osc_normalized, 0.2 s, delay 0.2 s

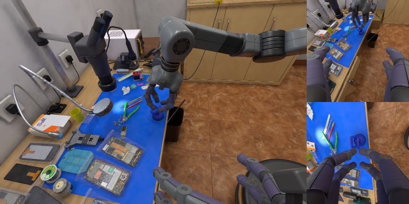R 774 -134 116, 26 2 -97, -96 16 -25, 5, tips 22 -12 176, 22 12 176, -22 14 176, -22 -13 176. L 628 169 245, 43 -66 -61, -90 -38 -23, 151, tips 22 88 176, 22 -88 176, -22 -88 176, -22 88 176. Camera 678 275 547, 19 -68 -70, -98 -18 -9

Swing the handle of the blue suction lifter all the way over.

[0.022, -0.011, -0.080, -0.020, 0.096, -0.010, 1.00, 0.000, 0.000, 0.000, 0.000, 0.000, 0.000, 0.000, -0.015, 0.001, 0.000, 0.017, 0.001, 0.000, 0.000, 0.000, 0.000, 0.000, 0.000, -1.00, 0.000, 0.000, 0.000, 0.000, 0.000, 0.000, 0.000, 0.000, 0.000, 0.000, 0.000, 0.000]
